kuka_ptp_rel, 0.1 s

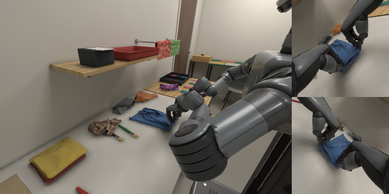R joints 26 63 -64 140 14 -63 68, 416 -67 866, 0 10 -99, 93 37 4, 0, tips 14 45 122, 24 49 124, 6 57 125, -13 48 120. L joints 45 63 -82 139 13 -62 81, 416 38 866, 0 -10 -100, -93 37 -3, 0, tips 14 -44 123, 23 -47 124, 6 -56 125, -13 -48 121. Torso joints 644. Base. Camera 232 672 1317, 47 -77 -43, -85 -53 2

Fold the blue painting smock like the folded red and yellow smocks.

R: PTP_REL {A1 0.83, A2 0.18, A3 0.68, A4 -0.02, A5 1.53, A6 -0.17, A7 -0.36}
R: GRIP(0.2)
L: PTP_REL {A1 0.79, A2 0.45, A3 0.76, A4 0.22, A5 1.64, A6 0.02, A7 -0.50}
